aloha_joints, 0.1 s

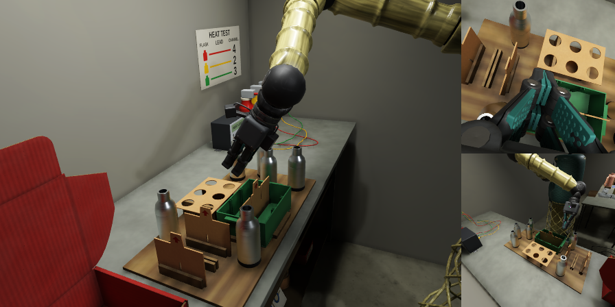R joints 112 23 60 108 71 74 113, 787 -33 230, 49 -22 -84, -42 -91 0, 0. Torso joints 701. Camera 736 672 555, 7 -92 -39, -100 -5 -6
[1.963, 0.406, 1.046, 1.881, 1.247, 1.295, 1.964, 0.00, 0.701]

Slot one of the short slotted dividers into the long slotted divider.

[1.951, 0.388, 1.045, 1.857, 1.245, 1.290, 1.962, 0.18, 0.701]
